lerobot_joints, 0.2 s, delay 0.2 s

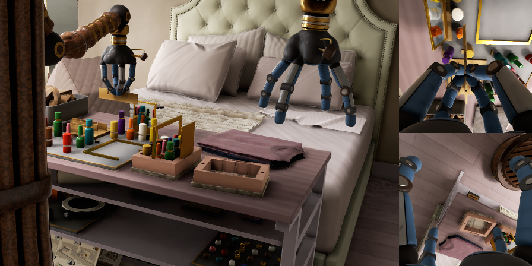R joints 103 71 -107 127 65 -89 -62, 414 -502 326, 0 0 -100, 0 100 0, 195, tips 0 -110 179, 109 0 179, 0 109 179, -109 0 179. L joints 14 19 3 90 -1 -108 46, 654 403 195, 1 1 -100, -47 -88 -1, 3, tips 0 12 177, 11 -1 177, 1 -11 177, -10 2 176. Torso joints 616. Base. Camera -594 -1002 553, 76 60 -26, 64 -77 6
{"right_j1.pos": 102.6, "right_j2.pos": 70.8, "right_j3.pos": -106.7, "right_j4.pos": 127.0, "right_j5.pos": 64.8, "right_j6.pos": -88.9, "right_j7.pos": -62.5, "right_grip.pos": 100, "right_thumb_x.pos": 0.0, "right_thumb_y.pos": -109.6, "right_thumb_z.pos": 178.9, "right_index_x.pos": 109.4, "right_index_y.pos": 0.0, "right_index_z.pos": 179.0, "right_middle_x.pos": 0.0, "right_middle_y.pos": 109.4, "right_middle_z.pos": 179.0, "right_ring_x.pos": -109.4, "right_ring_y.pos": 0.0, "right_ring_z.pos": 179.0, "left_j1.pos": 14.0, "left_j2.pos": 19.1, "left_j3.pos": 2.5, "left_j4.pos": 89.7, "left_j5.pos": -0.9, "left_j6.pos": -107.8, "left_j7.pos": 45.5, "left_grip.pos": 2, "left_thumb_x.pos": 0.0, "left_thumb_y.pos": 11.7, "left_thumb_z.pos": 176.7, "left_index_x.pos": 10.8, "left_index_y.pos": -1.2, "left_index_z.pos": 177.4, "left_middle_x.pos": 0.7, "left_middle_y.pos": -10.9, "left_middle_z.pos": 177.3, "left_ring_x.pos": -10.4, "left_ring_y.pos": 1.8, "left_ring_z.pos": 176.2, "t1.pos": 616.4, "forward.pos": 0.0, "left.pos": 0.0, "turn_left.pos": 0.0}

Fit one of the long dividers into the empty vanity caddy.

{"right_j1.pos": 102.6, "right_j2.pos": 70.8, "right_j3.pos": -106.7, "right_j4.pos": 127.1, "right_j5.pos": 64.7, "right_j6.pos": -88.9, "right_j7.pos": -62.4, "right_grip.pos": 100, "right_thumb_x.pos": 0.0, "right_thumb_y.pos": -109.6, "right_thumb_z.pos": 178.9, "right_index_x.pos": 109.4, "right_index_y.pos": 0.0, "right_index_z.pos": 179.0, "right_middle_x.pos": 0.0, "right_middle_y.pos": 109.4, "right_middle_z.pos": 179.0, "right_ring_x.pos": -109.4, "right_ring_y.pos": 0.0, "right_ring_z.pos": 179.0, "left_j1.pos": 4.3, "left_j2.pos": 15.5, "left_j3.pos": 0.0, "left_j4.pos": 96.8, "left_j5.pos": 0.1, "left_j6.pos": -112.0, "left_j7.pos": 59.4, "left_grip.pos": 0, "left_thumb_x.pos": 1.0, "left_thumb_y.pos": -14.3, "left_thumb_z.pos": 157.7, "left_index_x.pos": -29.2, "left_index_y.pos": 3.3, "left_index_z.pos": 144.4, "left_middle_x.pos": -0.3, "left_middle_y.pos": 28.9, "left_middle_z.pos": 144.2, "left_ring_x.pos": 23.6, "left_ring_y.pos": -5.2, "left_ring_z.pos": 148.2, "t1.pos": 616.4, "forward.pos": 0.0, "left.pos": 0.1, "turn_left.pos": 0.0}
